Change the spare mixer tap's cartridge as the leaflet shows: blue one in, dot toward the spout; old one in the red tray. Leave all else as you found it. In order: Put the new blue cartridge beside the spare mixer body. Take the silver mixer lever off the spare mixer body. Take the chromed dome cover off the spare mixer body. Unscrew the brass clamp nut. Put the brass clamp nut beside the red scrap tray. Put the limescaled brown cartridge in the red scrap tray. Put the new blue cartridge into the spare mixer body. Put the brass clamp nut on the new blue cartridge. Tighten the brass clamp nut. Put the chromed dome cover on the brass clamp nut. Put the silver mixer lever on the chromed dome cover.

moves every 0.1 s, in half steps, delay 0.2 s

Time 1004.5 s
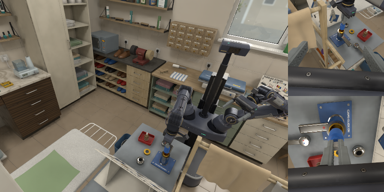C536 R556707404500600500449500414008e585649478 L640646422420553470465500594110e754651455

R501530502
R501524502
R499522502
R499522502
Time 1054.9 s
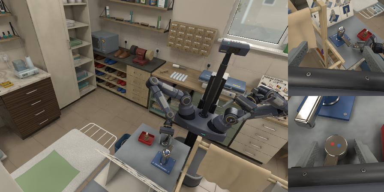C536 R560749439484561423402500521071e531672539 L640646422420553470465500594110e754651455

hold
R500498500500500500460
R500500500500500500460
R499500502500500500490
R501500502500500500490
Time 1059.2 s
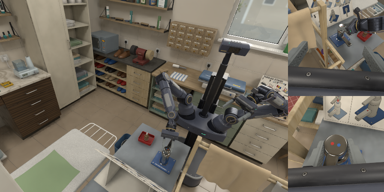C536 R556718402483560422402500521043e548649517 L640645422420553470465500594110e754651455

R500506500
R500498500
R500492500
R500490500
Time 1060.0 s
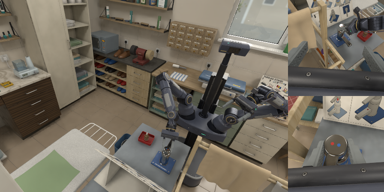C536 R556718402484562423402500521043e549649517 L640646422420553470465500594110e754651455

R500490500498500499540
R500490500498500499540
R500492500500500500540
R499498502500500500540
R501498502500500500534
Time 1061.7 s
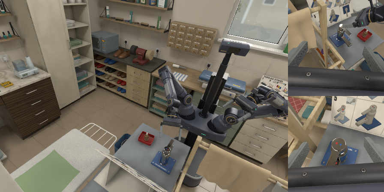C536 R559695413492562422401500511110e553641532 L640646422420553471465500594110e754651455

R508460530500488500500
R506478516
R502492507
hold
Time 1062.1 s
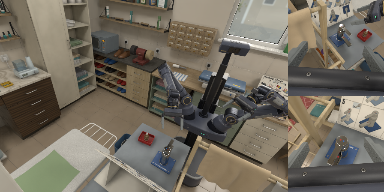C536 R561685420499561421400500501110e553641544 L640646422420553471465500594110e754651455

hold
hold
hold
hold
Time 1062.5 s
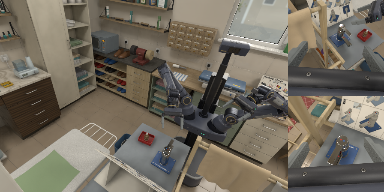C536 R561684420500562421400500500110e553642544 L640646422420553470465500594110e754651455

hold
hold
hold
hold
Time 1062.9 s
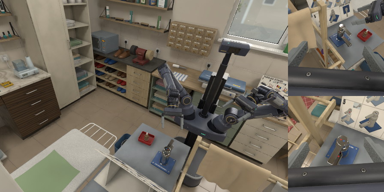C536 R561684420500562421400500500110e553642544 L640646422420553470465500594110e754651455

done
